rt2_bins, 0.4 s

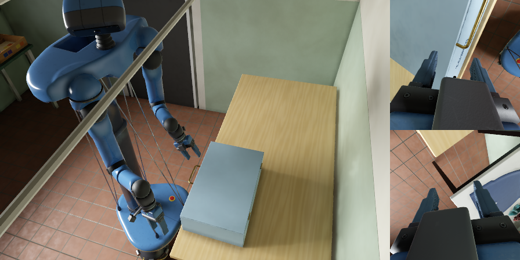R 441 -378 235, 36 -17 -92, 92 -11 38, 66. L 365 74 213, 51 3 -86, -83 -24 -50, 62. Base. Camera 955 -832 1469, -38 61 -70, 88 47 -7

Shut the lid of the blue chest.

0 128 128 128 128 128 128 76 129 182 141 118 131 143 38 128 128 128
